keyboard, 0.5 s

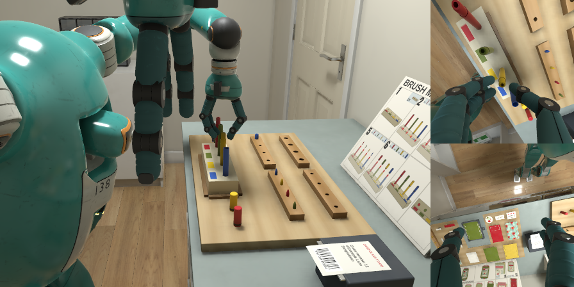R -43 120 336, 0 100 0, 4 0 100, 126, tips 0 -75 146, 12 74 147, -12 74 147. L 23 340 920, 0 100 0, 91 0 -42, 23, tips 0 20 145, 12 -21 147, -12 -18 146. Base. Camera 493, 1 37 93, 100 -1 0

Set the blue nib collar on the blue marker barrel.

L> d10 r29 w22 z3
